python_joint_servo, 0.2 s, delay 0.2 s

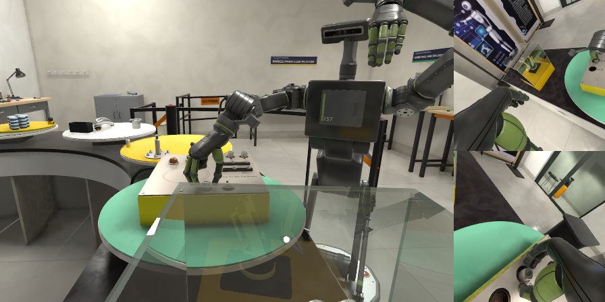R joints 84 17 -69 42 40 -79 58, 720 -253 196, 0 0 -100, 81 -58 0, 32, tips 15 23 124, 24 70 125, 6 70 125, -10 40 63, -21 39 58. L joints 131 28 -85 86 93 -97 59, 477 96 503, 0 0 -100, -100 0 0, 96, tips 15 12 123, 21 -106 124, 4 -106 125, -13 -107 122, -28 -104 102. Torso joints 380. Base. Camera 1272 104 464, -85 -46 -27, -47 88 0
right.servo_j([1.473, 0.303, -1.200, 0.732, 0.703, -1.374, 1.019])
right.gripper.move(0.032)
right.move_thumb(0.015, 0.023, 0.124)
right.move_index(0.024, 0.070, 0.125)
right.move_middle(0.006, 0.070, 0.125)
right.move_ring(-0.010, 0.040, 0.063)
right.move_little(-0.021, 0.039, 0.058)
left.servo_j([2.282, 0.485, -1.478, 1.507, 1.620, -1.698, 1.028])
left.gripper.move(0.096)
left.move_thumb(0.015, 0.012, 0.123)
left.move_index(0.021, -0.106, 0.124)
left.move_middle(0.004, -0.106, 0.125)
left.move_ring(-0.013, -0.107, 0.122)
left.move_little(-0.028, -0.104, 0.102)
torso.move(0.380)
base.move(0.000, 0.000, 0.000)

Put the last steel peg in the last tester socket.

right.servo_j([1.492, 0.416, -1.170, 0.897, 0.717, -1.477, 1.026])
right.move_index(0.024, 0.070, 0.126)
right.move_ring(-0.010, 0.040, 0.066)
right.move_little(-0.021, 0.039, 0.060)
left.servo_j([2.283, 0.484, -1.477, 1.508, 1.621, -1.699, 1.029])
